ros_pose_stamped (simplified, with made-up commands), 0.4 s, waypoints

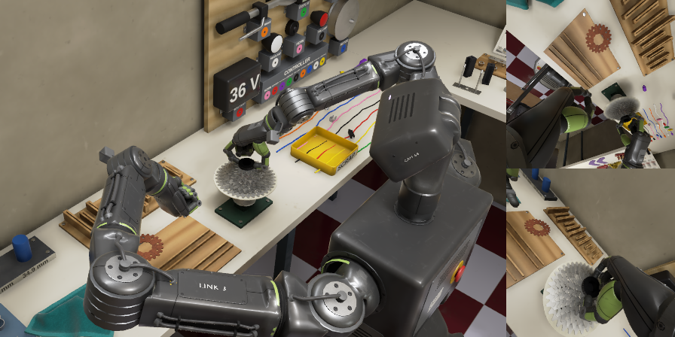R 493 -139 137, -1 1 -100, 95 32 -1, 21, tips 16 22 106, 17 71 107, 6 45 63, -10 42 56, -22 42 51. L 468 65 224, -3 -98 -20, 11 -21 97, 0, tips 32 -78 94, 29 -110 121, 5 -40 64, -10 -37 59, -22 -38 55. Base. Camera -211 768 1067, 47 -62 -63, -77 -64 5
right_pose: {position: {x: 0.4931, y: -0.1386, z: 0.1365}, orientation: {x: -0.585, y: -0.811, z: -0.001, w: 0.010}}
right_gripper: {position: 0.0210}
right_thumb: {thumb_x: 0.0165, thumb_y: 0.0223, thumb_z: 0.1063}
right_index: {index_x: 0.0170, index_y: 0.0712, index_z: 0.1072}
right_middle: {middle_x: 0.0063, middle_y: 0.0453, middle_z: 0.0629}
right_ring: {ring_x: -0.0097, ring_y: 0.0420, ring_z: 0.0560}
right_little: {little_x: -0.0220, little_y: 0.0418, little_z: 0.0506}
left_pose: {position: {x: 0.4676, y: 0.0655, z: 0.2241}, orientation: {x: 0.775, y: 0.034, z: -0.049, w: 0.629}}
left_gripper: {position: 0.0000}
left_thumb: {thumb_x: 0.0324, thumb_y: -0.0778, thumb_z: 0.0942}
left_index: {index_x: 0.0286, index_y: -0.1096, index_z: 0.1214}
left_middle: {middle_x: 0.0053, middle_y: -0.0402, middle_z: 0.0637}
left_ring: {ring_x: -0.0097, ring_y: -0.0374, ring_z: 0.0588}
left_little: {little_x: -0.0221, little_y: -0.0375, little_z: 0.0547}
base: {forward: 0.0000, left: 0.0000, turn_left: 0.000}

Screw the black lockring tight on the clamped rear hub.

right_pose: {position: {x: 0.4924, y: -0.1379, z: 0.1375}, orientation: {x: -0.858, y: -0.514, z: -0.003, w: 0.005}}
right_gripper: {position: 0.0057}
right_thumb: {thumb_x: 0.0171, thumb_y: 0.0318, thumb_z: 0.1029}
right_index: {index_x: 0.0187, index_y: 0.0597, index_z: 0.1031}
right_middle: {middle_x: 0.0063, middle_y: 0.0445, middle_z: 0.0635}
right_ring: {ring_x: -0.0098, ring_y: 0.0421, ring_z: 0.0560}
right_little: {little_x: -0.0213, little_y: 0.0410, little_z: 0.0511}
left_pose: {position: {x: 0.4673, y: 0.0660, z: 0.2245}, orientation: {x: 0.775, y: 0.034, z: -0.048, w: 0.629}}
left_thumb: {thumb_x: 0.0323, thumb_y: -0.0777, thumb_z: 0.0942}
left_index: {index_x: 0.0285, index_y: -0.1095, index_z: 0.1216}
left_middle: {middle_x: 0.0054, middle_y: -0.0401, middle_z: 0.0644}
left_ring: {ring_x: -0.0095, ring_y: -0.0377, ring_z: 0.0592}
left_little: {little_x: -0.0216, little_y: -0.0370, little_z: 0.0552}
base: {forward: -0.0001, left: 0.0000, turn_left: 0.000}
